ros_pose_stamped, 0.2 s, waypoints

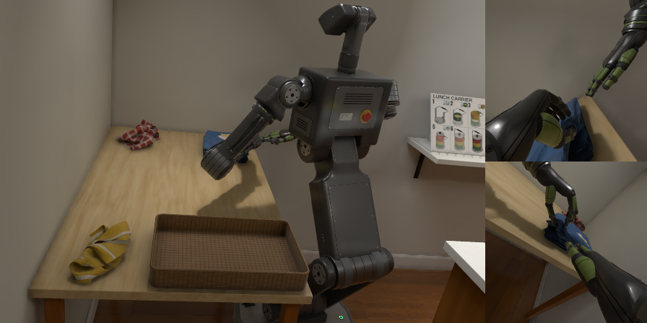R 423 -61 41, 16 19 -97, 46 85 24, 30, tips 55 104 75, 27 144 97, 4 153 102, -18 145 97, -40 123 85. L 414 116 90, 56 -24 -79, -75 27 -61, 23, tips 15 -28 125, 21 -66 125, 4 -66 125, -12 -66 122, -28 -68 109. Base. Camera -1130 977 722, 81 -45 -38, -43 -89 13
right_pose: {position: {x: 0.4233, y: -0.0612, z: 0.0406}, orientation: {x: 0.246, y: 0.961, z: 0.111, w: 0.054}}
right_gripper: {position: 0.0298}
right_thumb: {thumb_x: 0.0553, thumb_y: 0.1037, thumb_z: 0.0745}
right_index: {index_x: 0.0269, index_y: 0.1436, index_z: 0.0967}
right_middle: {middle_x: 0.0042, middle_y: 0.1533, middle_z: 0.1021}
right_ring: {ring_x: -0.0175, ring_y: 0.1451, ring_z: 0.0972}
right_little: {little_x: -0.0398, little_y: 0.1228, little_z: 0.0849}
left_pose: {position: {x: 0.4143, y: 0.1157, z: 0.0903}, orientation: {x: -0.541, y: 0.777, z: -0.271, w: 0.171}}
left_gripper: {position: 0.0226}
left_thumb: {thumb_x: 0.0152, thumb_y: -0.0280, thumb_z: 0.1246}
left_index: {index_x: 0.0208, index_y: -0.0655, index_z: 0.1252}
left_middle: {middle_x: 0.0041, middle_y: -0.0656, middle_z: 0.1250}
left_ring: {ring_x: -0.0124, ring_y: -0.0665, ring_z: 0.1217}
left_little: {little_x: -0.0275, little_y: -0.0680, little_z: 0.1090}
base: {forward: 0.0000, left: 0.0000, turn_left: 0.000}

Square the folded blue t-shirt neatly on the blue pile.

right_pose: {position: {x: 0.4233, y: -0.0610, z: 0.0406}, orientation: {x: 0.246, y: 0.961, z: 0.111, w: 0.054}}
right_gripper: {position: 0.0294}
right_thumb: {thumb_x: 0.0559, thumb_y: 0.1037, thumb_z: 0.0749}
right_middle: {middle_x: 0.0043, middle_y: 0.1533, middle_z: 0.1022}
right_ring: {ring_x: -0.0173, ring_y: 0.1444, ring_z: 0.0978}
right_little: {little_x: -0.0402, little_y: 0.1224, little_z: 0.0850}
left_pose: {position: {x: 0.4096, y: 0.1181, z: 0.0905}, orientation: {x: -0.542, y: 0.777, z: -0.271, w: 0.171}}
left_gripper: {position: 0.0224}
left_thumb: {thumb_x: 0.0150, thumb_y: -0.0275, thumb_z: 0.1241}
left_index: {index_x: 0.0208, index_y: -0.0656, index_z: 0.1251}
left_middle: {middle_x: 0.0041, middle_y: -0.0657, middle_z: 0.1254}
left_ring: {ring_x: -0.0124, ring_y: -0.0665, ring_z: 0.1216}
left_little: {little_x: -0.0277, little_y: -0.0672, little_z: 0.1092}
